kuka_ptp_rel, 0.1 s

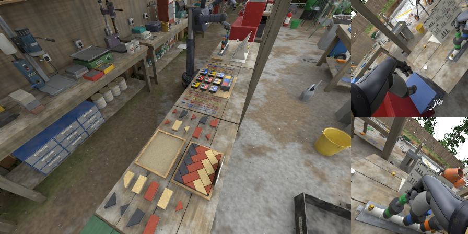R joints 97 -2 -102 115 45 -100 123, 434 107 235, 26 6 -96, 96 -6 26, 0, tips 21 44 80, 17 48 124, 6 43 75, -10 40 67, -22 38 60. L joints 81 102 -47 107 110 -86 -10, 372 480 426, 0 0 -100, -94 35 0, 34, tips 15 -22 124, 24 -71 125, 6 -71 125, -10 -40 66, -21 -39 59. Torso joints 732. Base. Camera 863 -2421 959, -34 60 -72, 89 45 -5

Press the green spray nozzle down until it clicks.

R: PTP_REL {A1 -1.11, A2 -0.08, A3 0.03, A4 -0.36, A5 -0.98, A6 -0.32, A7 -0.45}
L: PTP_REL {A1 -0.11, A2 0.22, A3 -0.45, A4 0.03, A5 0.06, A6 0.49, A7 -0.28}
L: GRIP(33.9)
SET_torso({t1 1.9})
